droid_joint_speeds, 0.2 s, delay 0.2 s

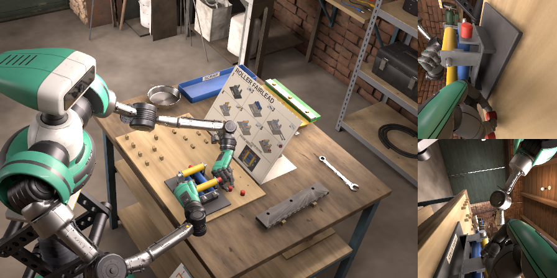R joints 50 23 -65 81 -53 58 52, 418 121 99, 18 77 -60, -73 52 44, 0, tips 21 44 80, 18 48 124, 6 44 75, -10 40 66, -23 39 59. L joints 42 31 -20 54 90 -91 -150, 560 241 28, 52 -45 -73, 65 76 0, 5, tips 15 -32 124, 16 -58 125, 7 -44 64, -10 -41 57, -22 -41 51. Torso joints 299. Base. Camera 497 -1088 1417, -2 75 -66, 99 9 8

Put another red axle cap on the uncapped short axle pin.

[0.00, 0.00, 0.00, 0.00, 0.00, 0.00, 0.00, 1.00, 0.000, 0.000, 0.000, 0.000, 0.000, 0.000, 0.000, 0.000, 0.000, 0.000, 0.000, 0.000, 0.000, 0.000, 0.000, -0.01, 0.05, 0.03, 0.16, 0.03, -0.05, 0.13, 1.00, 0.000, 0.000, 0.000, 0.000, 0.000, 0.000, 0.000, 0.000, 0.000, 0.000, 0.000, 0.000, 0.000, 0.000, 0.000, 0.000, 0.000, 0.000, 0.00]
